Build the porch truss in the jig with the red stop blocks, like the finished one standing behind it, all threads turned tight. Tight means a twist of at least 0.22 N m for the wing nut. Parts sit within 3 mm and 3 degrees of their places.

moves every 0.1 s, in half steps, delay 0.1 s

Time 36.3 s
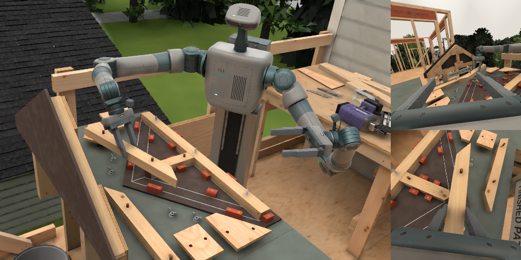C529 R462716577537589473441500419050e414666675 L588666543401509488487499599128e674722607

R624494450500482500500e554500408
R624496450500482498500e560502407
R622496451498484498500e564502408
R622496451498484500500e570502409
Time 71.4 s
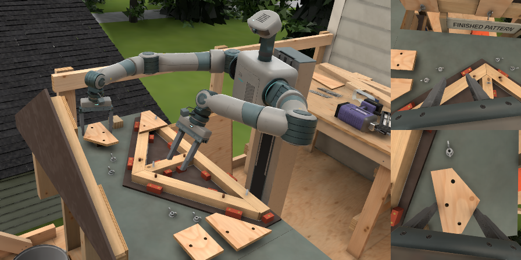C529 R407732642500600500406500465113e458665711 L502703550465591477427488567062e597636518

R524410483
R547408463
R572436439
R588464421
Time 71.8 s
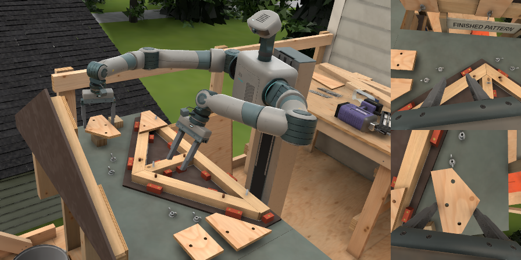C529 R414718636499600500406499465113e458658709 L502703550464591477427488567062e597636518

R599490412
R600496409
R603498411
R601496413
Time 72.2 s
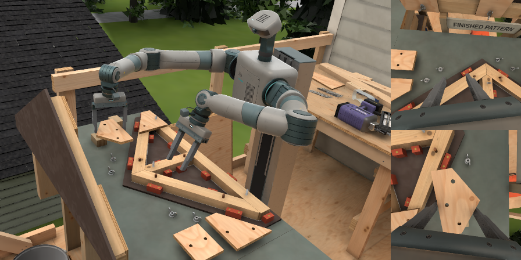C529 R431717620499600501406500465113e461658700 L502703550465591477427488567062e597636518

R601496413
R601498411
R603498411
R603498411
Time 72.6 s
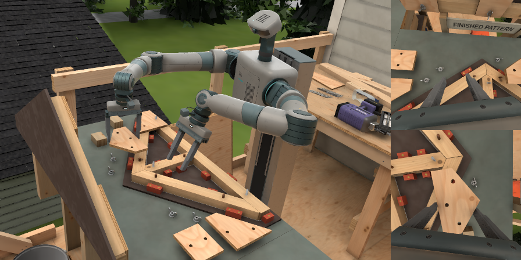C529 R448717604500600501406500465113e465658688 L502703550464591477427488567062e597636518

R601498413
R597498416
R588506423
R576514435
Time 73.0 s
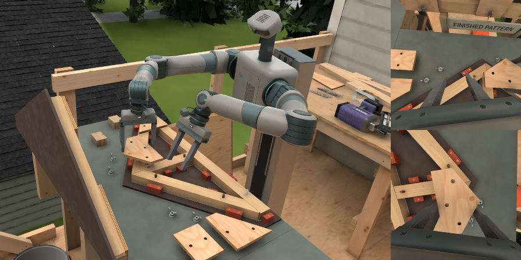C529 R465718589500600501406500465113e472657674 L502703550464591477427488567062e596636518

R551522457
R529526478
R511520494
R504510501
